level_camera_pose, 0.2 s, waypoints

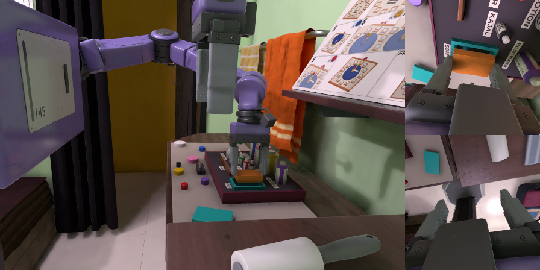R 14 35 337, 0 100 0, 14 0 -99, 94. L 130 249 626, 2 98 -18, 99 0 13, 66. Base. Camera 333, 1 25 97, 100 -4 0
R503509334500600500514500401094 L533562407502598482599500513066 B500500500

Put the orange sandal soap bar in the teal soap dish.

L533563406502598482599500512061
